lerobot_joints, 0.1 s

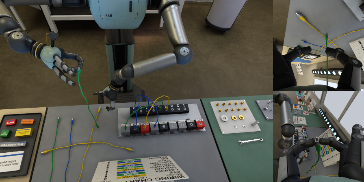R joints 119 80 -116 122 -14 30 157, 526 -159 562, 33 91 -26, 91 -24 33, 6, tips 0 -16 128, 23 86 142, 0 8 130, -23 78 145. L joints 68 16 -100 100 -44 -32 7, 465 -116 147, 26 -43 -86, 86 51 1, 32, tips 0 26 129, 23 -102 129, 0 -24 131, -23 -103 129. Torso joints 848. Base. Camera 974 -16 1049, -56 10 -83, 10 99 5
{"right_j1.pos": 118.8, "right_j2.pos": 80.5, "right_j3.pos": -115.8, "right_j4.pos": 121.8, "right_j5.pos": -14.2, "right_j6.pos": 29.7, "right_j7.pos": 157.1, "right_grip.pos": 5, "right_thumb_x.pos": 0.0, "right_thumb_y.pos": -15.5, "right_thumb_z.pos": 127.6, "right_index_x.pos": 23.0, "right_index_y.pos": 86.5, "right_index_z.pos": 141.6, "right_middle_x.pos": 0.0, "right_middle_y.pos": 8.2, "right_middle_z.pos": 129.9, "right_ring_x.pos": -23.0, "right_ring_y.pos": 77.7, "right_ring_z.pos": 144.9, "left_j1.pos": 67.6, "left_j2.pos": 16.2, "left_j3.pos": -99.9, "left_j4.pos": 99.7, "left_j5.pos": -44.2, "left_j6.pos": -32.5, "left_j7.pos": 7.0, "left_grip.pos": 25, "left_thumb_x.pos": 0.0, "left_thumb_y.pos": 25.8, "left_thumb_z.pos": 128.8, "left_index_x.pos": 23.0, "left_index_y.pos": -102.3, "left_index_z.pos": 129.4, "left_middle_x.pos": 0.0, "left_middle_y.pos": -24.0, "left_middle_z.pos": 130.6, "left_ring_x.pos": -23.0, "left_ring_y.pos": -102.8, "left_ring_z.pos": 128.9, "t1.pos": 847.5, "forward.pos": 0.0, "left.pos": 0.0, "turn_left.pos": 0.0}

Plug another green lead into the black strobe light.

{"right_j1.pos": 117.0, "right_j2.pos": 80.6, "right_j3.pos": -116.5, "right_j4.pos": 122.0, "right_j5.pos": -13.2, "right_j6.pos": 29.1, "right_j7.pos": 155.3, "right_grip.pos": 0, "right_thumb_x.pos": 0.0, "right_thumb_y.pos": -0.4, "right_thumb_z.pos": 119.1, "right_index_x.pos": 23.0, "right_index_y.pos": 87.0, "right_index_z.pos": 141.3, "right_middle_x.pos": 0.0, "right_middle_y.pos": -17.2, "right_middle_z.pos": 109.0, "right_ring_x.pos": -23.0, "right_ring_y.pos": 77.7, "right_ring_z.pos": 144.8, "left_j1.pos": 65.8, "left_j2.pos": 13.8, "left_j3.pos": -100.6, "left_j4.pos": 94.4, "left_j5.pos": -40.8, "left_j6.pos": -32.3, "left_j7.pos": 4.6, "left_grip.pos": 26, "left_thumb_x.pos": 0.0, "left_thumb_y.pos": 26.1, "left_thumb_z.pos": 128.8, "left_index_x.pos": 23.0, "left_index_y.pos": -102.9, "left_index_z.pos": 129.6, "left_middle_x.pos": 0.0, "left_middle_y.pos": -24.1, "left_middle_z.pos": 130.5, "left_ring_x.pos": -23.0, "left_ring_y.pos": -103.2, "left_ring_z.pos": 129.3, "t1.pos": 847.5, "forward.pos": -0.1, "left.pos": 0.0, "turn_left.pos": 0.0}
